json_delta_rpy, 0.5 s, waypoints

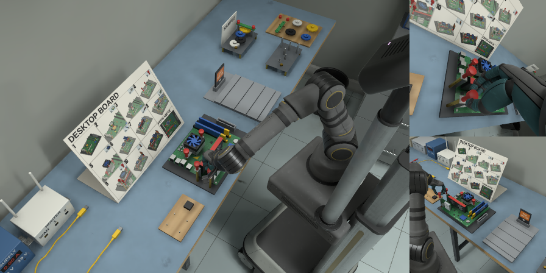R 294 356 123, -2 1 -100, 96 -29 -2, 14, tips 13 25 104, 20 52 105, 6 52 105. Base. Camera -177 807 1157, 45 -41 -79, -67 -74 0

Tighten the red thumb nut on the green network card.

{"arm": {"position": {"x": 0.0, "y": -0.4, "z": 0.4}, "rotation": {"roll": -0.5, "pitch": -1.2, "yaw": -62.2}, "grip": 0.01, "thumb": {"thumb_x": 0.9, "thumb_y": 10.8, "thumb_z": -3.1}, "index": {"index_x": -1.1, "index_y": -4.0, "index_z": -0.7}, "middle": {"middle_x": -0.9, "middle_y": -5.9, "middle_z": -2.4}}, "base": {"forward": 0.0, "left": 0.1, "turn_left": 0.0}}
